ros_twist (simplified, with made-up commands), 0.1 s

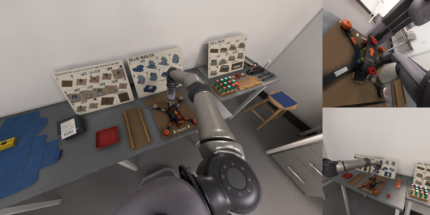R 509 -264 72, 0 0 -100, -88 48 0, 22, tips 12 20 104, 20 55 105, 5 56 105, -8 34 55. Base. Head -22 55. Camera 119 -29 666, 53 -21 -82, -38 -93 0

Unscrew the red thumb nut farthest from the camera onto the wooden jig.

twist: {linear: {x: 0.003, y: 0.004, z: 0.003}, angular: {x: 0.00, y: 0.00, z: -0.03}}
gripper: {position: 0.019}
thumb: {thumb_x: -0.001, thumb_y: -0.023, thumb_z: 0.000}
index: {index_x: 0.001, index_y: 0.022, index_z: 0.002}
middle: {middle_x: 0.000, middle_y: -0.014, middle_z: 0.000}
ring: {ring_x: 0.000, ring_y: 0.000, ring_z: 0.000}
cmd_vel: {linear: {x: 0.000, y: 0.000}, angular: {z: 0.00}}
head: {pan: 0.00, tilt: 0.00}
